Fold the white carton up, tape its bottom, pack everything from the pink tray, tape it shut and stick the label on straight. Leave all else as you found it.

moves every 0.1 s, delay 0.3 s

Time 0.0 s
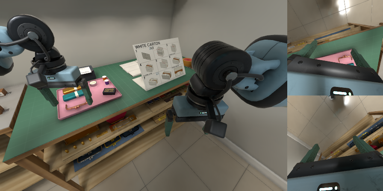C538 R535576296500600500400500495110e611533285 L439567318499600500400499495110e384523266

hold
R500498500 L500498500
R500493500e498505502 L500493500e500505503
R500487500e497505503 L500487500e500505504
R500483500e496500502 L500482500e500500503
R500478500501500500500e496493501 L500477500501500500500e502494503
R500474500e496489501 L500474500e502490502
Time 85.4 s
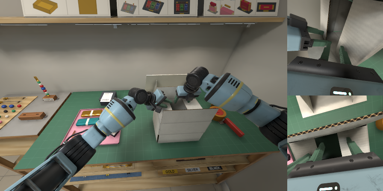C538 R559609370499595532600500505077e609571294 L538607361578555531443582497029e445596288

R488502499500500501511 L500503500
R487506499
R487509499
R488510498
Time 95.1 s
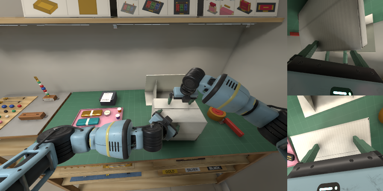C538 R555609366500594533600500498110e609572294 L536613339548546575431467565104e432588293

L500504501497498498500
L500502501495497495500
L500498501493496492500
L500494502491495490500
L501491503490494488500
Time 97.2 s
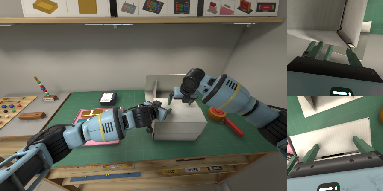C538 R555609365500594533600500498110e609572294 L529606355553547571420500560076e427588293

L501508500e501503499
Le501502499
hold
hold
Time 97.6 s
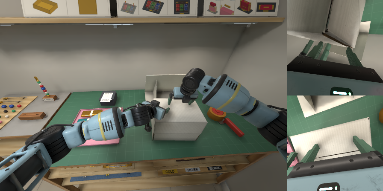C538 R555609365500594533600500498110e609572294 L528608357553546571420500560076e426588293

R501506500 L501507499
R503506499 L503507499 B501503500
R507506499 L506507498 B502506500
R509506499 L508507498 B503509499
R511506498 L510507498498499500500 B503511499
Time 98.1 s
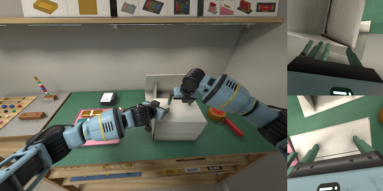C538 R555609365500594533600500498110e609572294 L528608358553546572420499560076e427588293

R512506498 L511507498 B504512499
R513506497 L512507496 B504513499
R513506497 L513508497 B504513499
R512506498 L512508497 B504512499
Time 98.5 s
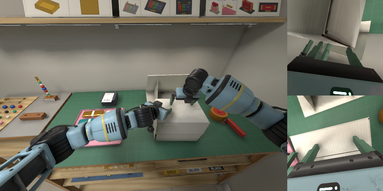C538 R558609364500594533600500499110e612571292 L531608357553546572419499559076e430589293

R511506498 L511508497 B503511499
R509506498 L510508498 B503509499
R507506499 L507508498e506498501 B502507499
R504506500
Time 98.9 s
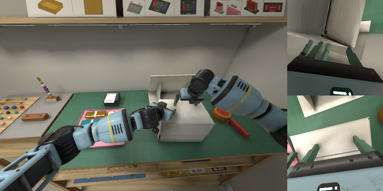C538 R563609363500594533600500499110e615571290 L536608355553545572419499559076e434589293

R502506500499500500500
hold
hold
hold
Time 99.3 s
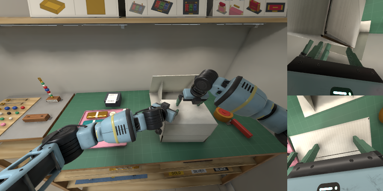C538 R567609363500594533600500499110e618571288 L540608355553545572419499559076e437589293

R500502502500500500500 L500503502499500500500
R500504502 L500505502
R500505503499500500500 L500507502498499501500
R500506502 L499508501497499501500
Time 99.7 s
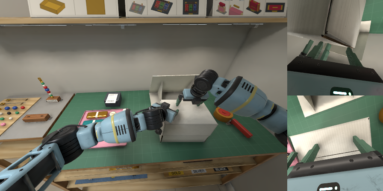C538 R566609363500594533600500499110e618571288 L539608355553545572419499559076e437589293

hold
hold
hold
R501499501
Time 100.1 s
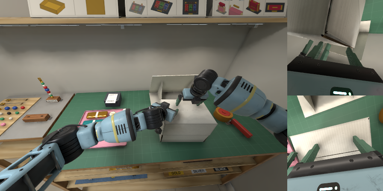C538 R566609363500594534600500499110e617571289 L539608355552545572419499559076e437589293

R504490501499500500497
R510475501500503501500 L500509500
R516467498501507503492
R520477496502512506500
R523493495502515507492
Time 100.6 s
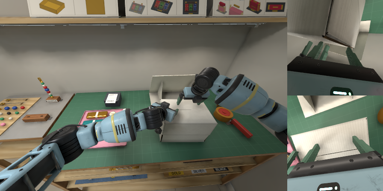C538 R567605363500594533600501499107e617570288 L539608355552545572419499559076e437589293

R523500495502516508500
R523499496503517508493
R523500495503517508500
R523500495503516508493
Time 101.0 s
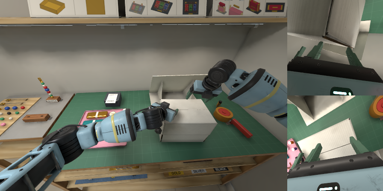C538 R576597361498593536597510480091e623567284 L539608355552545572419499559076e437589293

R524500495503516509500
R525501495502517509496
R525502495502516509500
R525504495502516509500
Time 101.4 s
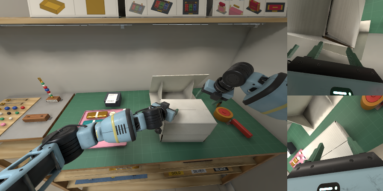C538 R587597358496591541587523457077e630567276 L539608355552545572419499559076e437589293

R526505495502516510500
R527506496502516510497
R528508496502516510500
R529508496502515511500
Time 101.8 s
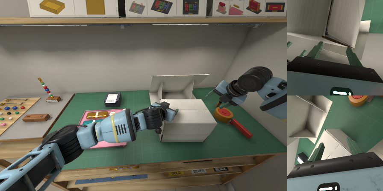C538 R596597356495589545572535440073e637566266 L539608355552545572419499559076e437589293

R529509495501515511500
R529509495501515511500
R529509496502515511500
R530509496502515510500
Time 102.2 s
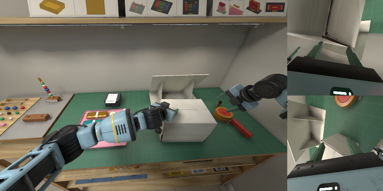C538 R610600353491586550545548425070e642564256 L539608355552545572419499559076e437589293

R529510496502515510500
R529510496502515511500
R529510496501515511500
R529509496501515511500
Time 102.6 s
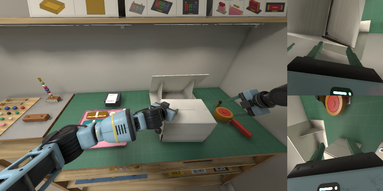C538 R623604351490583555519556419070e646559247 L539608355552545572419499559076e437589293

R527510496501515511500
R524511496501515512500
R522511497501514512500
R520511497501514512500
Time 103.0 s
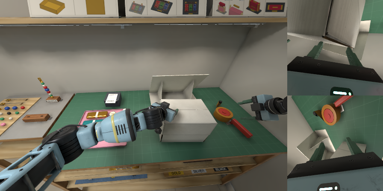C538 R636608349489580559489559420070e647555241 L539608355552545572419499559076e437589293

R517512498501514513500
R515513498501514513500
R513514498501513513500
R511513499501513513500
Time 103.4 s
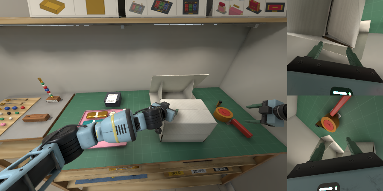C538 R645613347488576563461555426070e648552238 L539608355552545572419499559076e437589293

R510514499500513514500
R510514499501512514500
R510514499501512513500
R510514498500513514500
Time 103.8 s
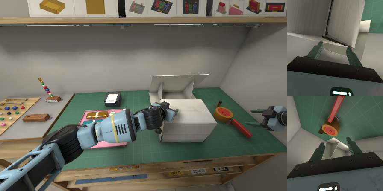C538 R651618346486573567437546438070e648552238 L539608355552545572419499559076e437589293

R510514499501513514500
R510514499501513513500
R510514499500512514500
R511513499501512514500
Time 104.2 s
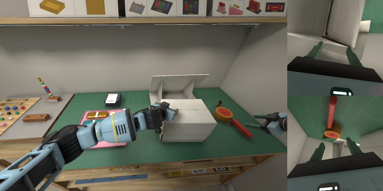C538 R655624345484568571417530452070e648554238 L539608355552545572419499559076e437589293

R510513499501512513500
R509512499500512512500
R507509500500509509500
R505506500500505506500
